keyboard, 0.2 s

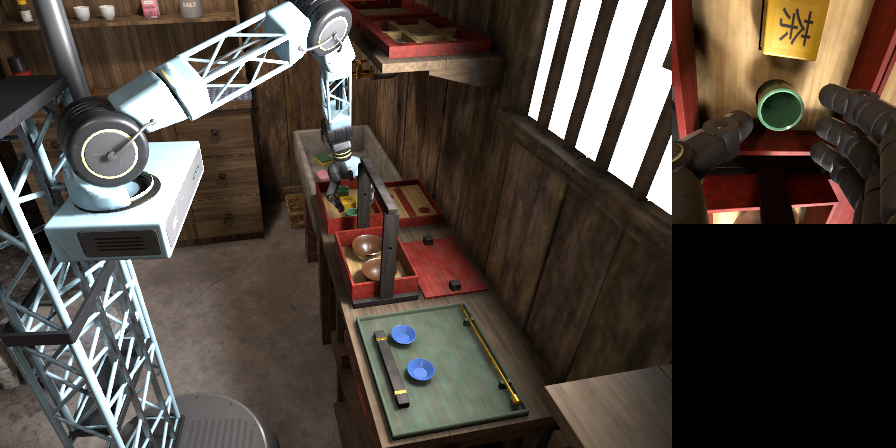R 46 842 1379, 17 98 4, 94 -18 29, 56, tips 0 -41 176, 30 38 178, 0 39 178, -30 38 178. Base. Camera 937, -1 56 83, 100 1 0

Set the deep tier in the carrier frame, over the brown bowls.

> r9 x1
